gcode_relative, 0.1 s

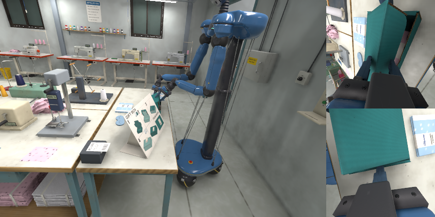R 535 -110 890, 23 41 -88, 96 2 27, 0. L 478 35 944, 64 2 -77, -77 -2 -64, 51. Base. Camera 431 1356 1487, 0 -90 -44, -100 -3 7

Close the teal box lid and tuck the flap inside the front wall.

T2 G91 G1 X-1.5 Y0.2 Z-5.8 A-0.1 B-0.1 C0.0 S47.7
